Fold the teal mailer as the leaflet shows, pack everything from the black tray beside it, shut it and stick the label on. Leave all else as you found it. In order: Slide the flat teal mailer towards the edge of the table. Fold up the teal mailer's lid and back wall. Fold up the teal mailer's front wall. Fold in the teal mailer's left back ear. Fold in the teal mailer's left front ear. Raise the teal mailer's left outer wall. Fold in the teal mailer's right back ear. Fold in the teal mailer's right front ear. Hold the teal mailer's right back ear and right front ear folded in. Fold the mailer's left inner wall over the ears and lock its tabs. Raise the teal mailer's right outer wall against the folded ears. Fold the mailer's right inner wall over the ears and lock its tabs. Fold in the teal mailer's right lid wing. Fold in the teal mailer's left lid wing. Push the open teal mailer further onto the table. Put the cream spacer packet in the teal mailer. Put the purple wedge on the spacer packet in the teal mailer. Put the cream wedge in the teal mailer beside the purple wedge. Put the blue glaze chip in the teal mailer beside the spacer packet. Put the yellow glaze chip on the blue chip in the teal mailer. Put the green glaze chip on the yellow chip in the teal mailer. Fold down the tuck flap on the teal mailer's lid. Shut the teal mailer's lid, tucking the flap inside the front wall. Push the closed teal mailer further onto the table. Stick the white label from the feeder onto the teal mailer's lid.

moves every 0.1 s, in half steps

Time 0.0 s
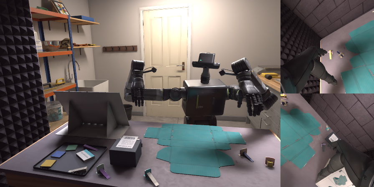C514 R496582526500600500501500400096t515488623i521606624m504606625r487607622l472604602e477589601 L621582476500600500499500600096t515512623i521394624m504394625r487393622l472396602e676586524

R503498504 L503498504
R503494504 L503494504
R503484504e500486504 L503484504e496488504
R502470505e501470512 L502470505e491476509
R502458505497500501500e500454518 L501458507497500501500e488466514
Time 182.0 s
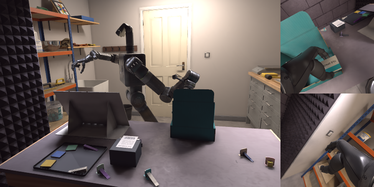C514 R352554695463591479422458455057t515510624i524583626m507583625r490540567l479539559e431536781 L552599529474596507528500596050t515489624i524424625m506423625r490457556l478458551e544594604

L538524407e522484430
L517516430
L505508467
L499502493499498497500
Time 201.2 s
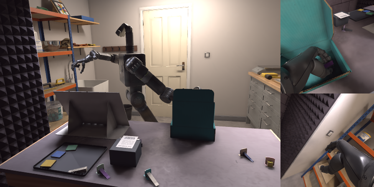C514 R352554695463591479421458455057t515510624i524583626m507583625r490540567l479539559e431536781 L554621521460590516527495596027t515475625i524432626m506433625r490459563l479460557e544594600

Lr500500502l500500502
Lr500500502l500500502
Lr500500502
L498486499
L499460497
L499426497
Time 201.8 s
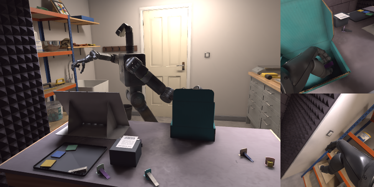C514 R352554695463591479421458455057t515510624i524583626m507583625r490540567l479539559e431536781 L554618521460590516527495596027t515475625i524432626m506433625r490459565l478460559e545593600

L499398497e529470488
L498406499
L498446499
L497484501
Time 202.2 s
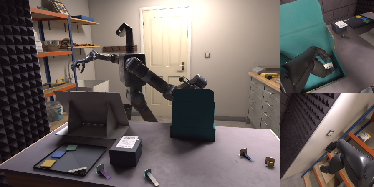C514 R352554695463591479421458455057t515510624i524583626m507583625r490540567l479539559e431537781 L554603521460591516527495596027t515475625i524432626m506433625r490459565l479460559e550588599

hold
hold
hold
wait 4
L503454513t500501499i499499499m500498500
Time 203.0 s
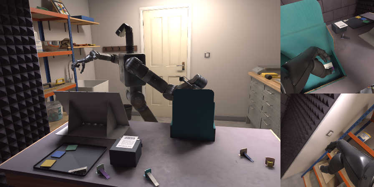C514 R352554695463591479421458455057t515510624i524583626m507583625r490540567l479539559e431537780 L554602522460590516527495596027t515475625i524432626m506433625r490459565l479460559e550588599

L505410525
L504380524497500501500t500501500i500499500
L493380514494500504500
L478380500490500506500e523462480
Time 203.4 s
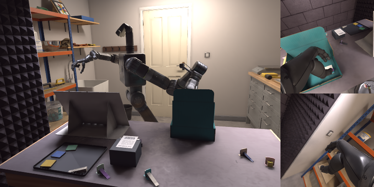C514 R352554695463591479421458455057t515510624i524583626m507583625r490540567l479539559e431537780 L555583526459590514526497596030t515476624i524431625m506431625r490459565l479460559e555580600

L461384489487500509500
L443394480480500512500
L427406477477500515500
L413424472473498518500
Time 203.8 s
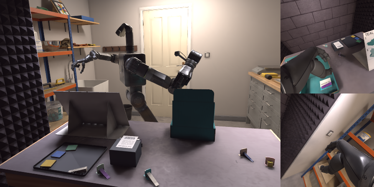C514 R352554695463591479421458455057t515510624i524583626m507583625r490540567l479539559e431536780 L545561522453588503526511596030t515476625i524431625m506431625r490459565l479460559e557577595

L403442467473498518500
L393462459473496518500e470548462
L389476453475496519500e461554458
L390490447478494518500e455556460
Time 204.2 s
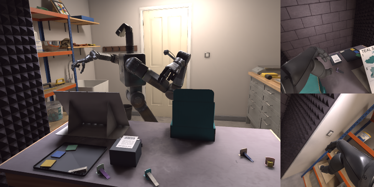C514 R352554695463591479421458455057t515510624i524583626m507583625r490540567l479539559e431537781 L522552513442580484521533592030t515476625i524431625m506431625r490459566l479460559e552584587

L392498443479494514500
L393506437482492513500
L398510435486492511500
L399516429489490508500
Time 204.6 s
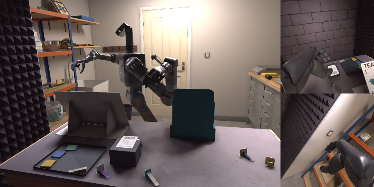C514 R352554695463591479421458455057t515510624i524583626m507583625r490540567l479539559e431536781 L501553501437573473513544589030t515476625i524431625m506431625r490459566l479460559e544592579

L404522425493490505500
L406524419496490503500
L411528415500488500500e460510437
L417530411504486497500
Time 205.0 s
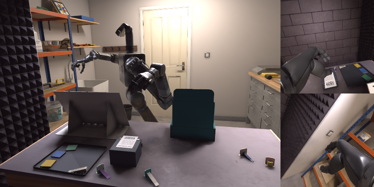C514 R352554695463591479421458455057t515510624i524583626m507583625r490540567l479539559e431536781 L485557487437571468507546588030t515476625i524431625m506431625r490459566l479460559e537595568

L422534407507486495500
L428536403512486490500
L431538400515486488500
L438542397519484485500
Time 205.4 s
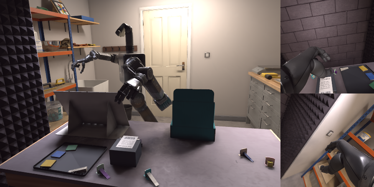C514 R352554695463591479421458455057t515510624i524583626m507583625r490540567l479539559e431536781 L471564469443576468501540592030t515476625i524431625m506431625r490459566l479460559e530592553

L443546395521484481500
L450552394522484478500
L458554401525484477500
L475538434517488484500
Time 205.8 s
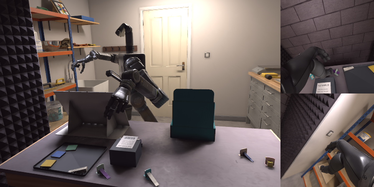C514 R352554695463591479421458455057t515510624i524583626m507583625r490540567l479539559e431536781 L461574449456587476497525597030t515476625i524431625m506431625r490459566l479460559e523581536

L492516471
hold
hold
L501500503501500498500
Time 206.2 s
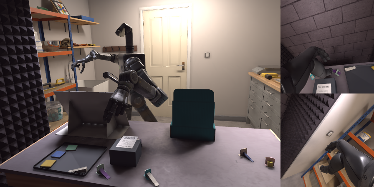C514 R352554695463591479422458455057t515510624i524583626m507583625r490540567l479539559e431536781 L461576445460589477495523597030t515476625i524431625m506431625r490459566l479460559e521579534

hold
hold
B497501495
B488504481
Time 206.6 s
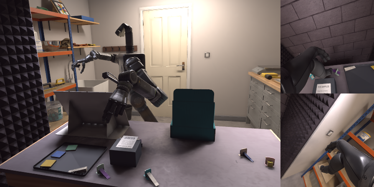C514 R352554695463591479421458455057t515510624i524583626m507583625r490540567l479539559e432536781 L460576445460589478495522597030t515476625i524431625m506431625r490459566l479460559e521578533

B476509463
B468512450
B466513447
B470511454
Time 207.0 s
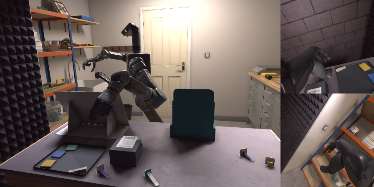C514 R377554711460590485416457467057t515510624i524583626m507583625r490540567l479539559e463536784 L445576448457589484510522597030t515476625i524431625m506431625r490459566l479460559e518579527

B479508468
B491503486
hold
hold
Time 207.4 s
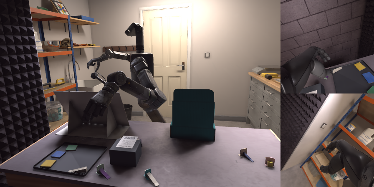C514 R381555714460591487414458471057t515510624i524583626m507583625r490540567l479539559e475537783 L440576448457589486514522596030t515476625i524431625m506431625r490459566l479460559e516578523

hold
hold
hold
hold
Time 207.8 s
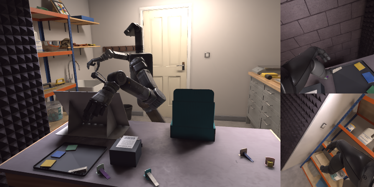C514 R382554714460591487414458471057t515510624i524583626m507583625r490540567l479539559e476536784 L441576449457589486514522596030t515476625i524431625m506431625r490459566l479460559e516578524

hold
hold
hold
hold
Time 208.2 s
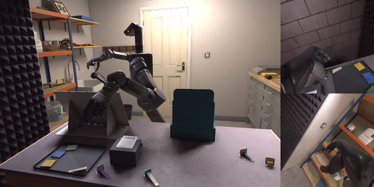C514 R382554714460591487414458471057t515510624i524583626m507583625r490540567l479539559e476536783 L440576448457589486514522596030t515476625i524431625m506431625r490459566l479460559e517578524

L489534481506496492500
L478572460513492482500
L467594445518490478500
L465594444517490479500
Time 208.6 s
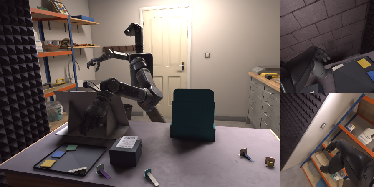C514 R382554714460591487414458471057t515510624i524583626m507583625r490540567l479539559e476536784 L437590441467594492511512599030t515476625i524431625m506431625r490459566l479460559e512574520

L466594447515490479500
L471590452514490480500e440446468
L480572461511492483500
L489550472508494488500
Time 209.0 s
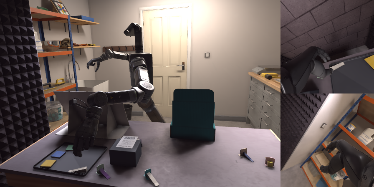C514 R382554714460591487414458471057t515510624i524583626m507583625r490540567l479539559e476536783 L432605433478598500507502600030t515476625i524431625m506431625r490459566l479460559e500565514

L494532486
L496520496501498498500
L497512501
hold
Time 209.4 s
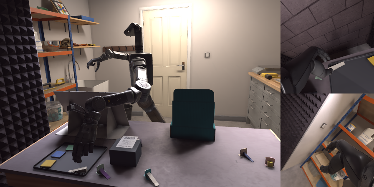C514 R382554714460591487414458471057t515510624i524583626m507583625r490540567l479539559e476536783 L432611431481598501505500600030t515476625i524431625m506431625r490459566l479460559e496564513

hold
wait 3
L500496504
L500494504
hold
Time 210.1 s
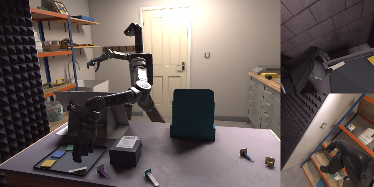C514 R382554714460591487414458471057t515510624i524583626m507583625r490540567l479539559e476536783 L432611431481598501505500600030t515476625i524431625m506431625r490459566l479460559e497564513

hold
hold
L497526505
L496552507500498500500
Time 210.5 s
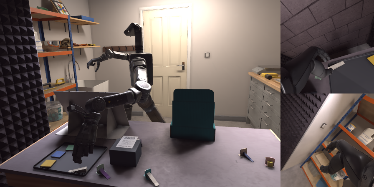C514 R382554714460591487414458471057t515510624i524583626m507583625r490540567l479539559e476536783 L432614432481598501505500600030t515476625i524431625m506431625r490459566l479460559e497564513

L498560508
L498542504
L499532502
L498526504
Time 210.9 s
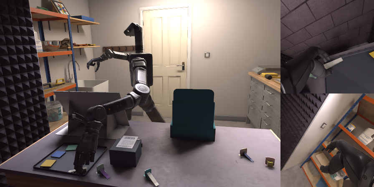C514 R382554714460591487414458471057t515510624i524583626m507583625r490540567l479539559e476536783 L432623432481598501504500600030t515476625i524431625m506431625r490459566l479460559e495569515

L498518504
hold
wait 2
Lt500494500i500505500m500504500
L499498502
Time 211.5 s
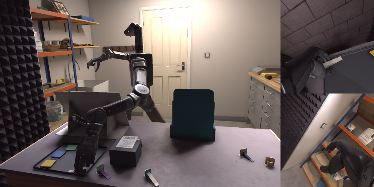C514 R382554714460591487414458471057t515510624i524583626m507583625r490540567l479539559e476536783 L432624432481598501504500600028t515475625i524432626m506431625r490459566l479460559e494570516

L500500504t500494500i500506500m500505500
Lt500495500i500506500m500505500
L499500506t500495500i500506500m500505500
L499500506t500495500i500506500m500505500
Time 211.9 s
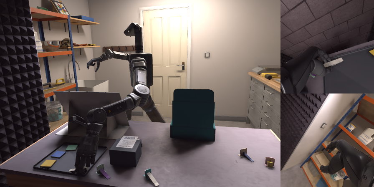C514 R382554714460591487414458471057t515510624i524583626m507583625r490540567l479539559e476536783 L432625433481598501504500600016t515468625i524439626m506437625r490459566l479460559e495570516

Lt500497500i500506500m500505500
Lt500497499i499502499m500501500
Lt501492497i499503498m500502498r500500499l500500499
Lt501487496i498504498m500503498r500500497l500500497
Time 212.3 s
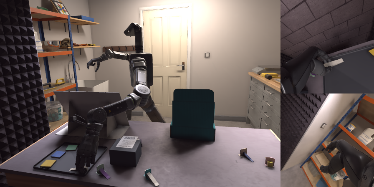C514 R382554714460591487414458471057t515510624i524583626m507583625r490540567l479539559e476536783 L432625433481598501504500600012t515467625i524441626m506439625r490459565l478460559e495570516

Lt501487496i499506498m500504498l501500497
Lm500505498r500500497
Lr500500497l501499498
Ll500499498
Lr500500497l500500498
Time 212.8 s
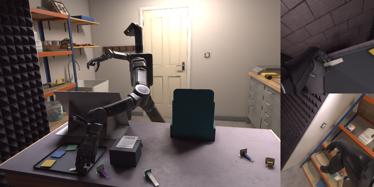C514 R382554714460591487414458471057t515510624i524583626m507583625r490540567l479539559e476536783 L432625433481598501504500600011t515466624i524441626m506439625r490459560l479460555e495570516

Ll500500498
Lr500499497l500499498
hold
hold
L499500502r500499498l500499498
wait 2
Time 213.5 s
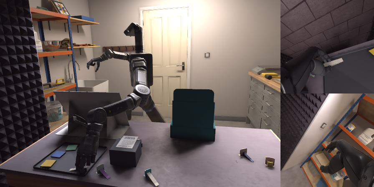C514 R382554714460591487414458471057t515510624i524583626m507583625r490540567l479539559e476536783 L432625433481598501504500600011t515466624i524441626m506439625r490458556l478458551e495570516

L500494500
L498486499
L497480501
L497480501
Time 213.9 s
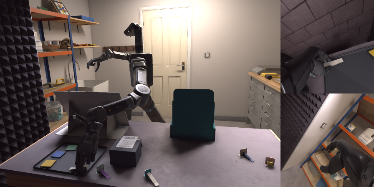C514 R382554714460591487414458471057t515510624i524583626m507583625r490540567l479539559e476536783 L432623433481598501504500600011t515466624i524441626m506439625r490458556l478458551e496570515

L499484502
hold
hold
hold
L499482502
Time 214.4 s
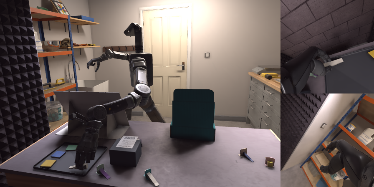C514 R382554714460591487414458471057t515510624i524583626m507583625r490540567l479539559e476536783 L432622433481598501504500600011t515466624i524441626m506439625r490458556l478458551e496569515

L499464502e511480492
L499450502
L498452504
L498468504
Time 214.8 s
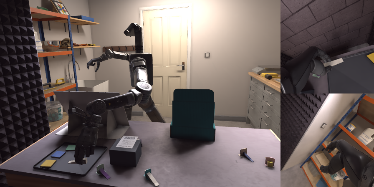C514 R382554714460591487414458471057t515510624i524583626m507583625r490540567l479539559e476536783 L432614433481598501504500600011t515466624i524441626m506439625r490458556l478458551e498565514

hold
hold
hold
L499480520493504510500e531526514
